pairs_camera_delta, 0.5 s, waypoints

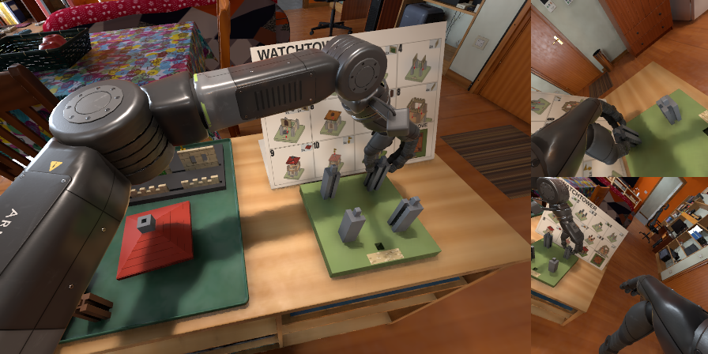R 475 -19 130, 6 67 74, -5 -74 67, 96, tips 15 -12 123, 21 106 124, 4 106 125, -13 107 122, -28 104 102. L 230 -23 444, 6 68 73, -98 17 -9, 25, tips 15 -26 124, 24 -66 126, 5 -67 125, -10 -39 58, -22 -41 51. Base. Camera 420, -6 -67 -74

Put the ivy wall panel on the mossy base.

R: position x=+0 y=+0 z=+0 rotation rx=+0.0 ry=+0.0 rz=-0.1 thumb thumb_x=+0 thumb_y=+0 thumb_z=+0 | L: position x=-42 y=-58 z=-58 rotation rx=-0.4 ry=-4.2 rz=-4.6 grip=+14 thumb thumb_x=+0 thumb_y=+7 thumb_z=+0 index index_x=+0 index_y=-8 index_z=+0 middle middle_x=+1 middle_y=-7 middle_z=+0 ring ring_x=+0 ring_y=-1 ring_z=+6 little little_x=+0 little_y=+2 little_z=+6 | base forward=+0 left=+0 turn_left=+0.0
